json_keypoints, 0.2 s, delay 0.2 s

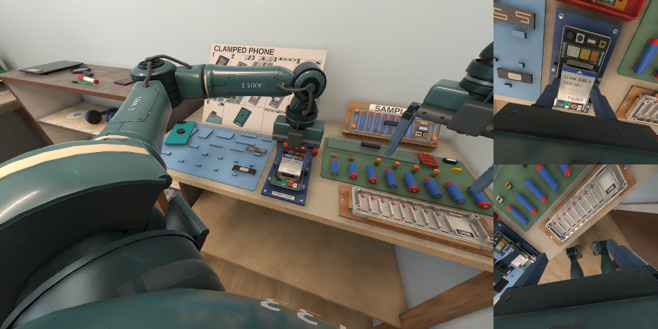R 479 38 175, 0 0 -100, 0 -100 0, 110. L 441 277 54, 0 0 -100, 47 -88 0, 57. Base. Head 48 40. Camera 86 63 380, 51 57 -64, 74 -67 0
{"right": {"points": [479.1, 38.4, 295.3, 479.1, 103.4, 175.3, 479.1, -26.6, 175.3]}, "left": {"points": [441.1, 277.4, 174.0, 459.2, 243.4, 54.0, 423.1, 311.3, 54.0]}, "base": [0.0, 0.0, 0.000], "head": [0.839, 0.699]}

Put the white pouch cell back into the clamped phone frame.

{"right": {"points": [479.1, 38.3, 295.2, 479.1, 103.3, 175.2, 479.1, -26.7, 175.2]}, "left": {"points": [439.7, 277.6, 160.5, 456.3, 246.3, 40.5, 423.2, 308.7, 40.5]}, "base": [-0.1, 0.0, 0.000]}
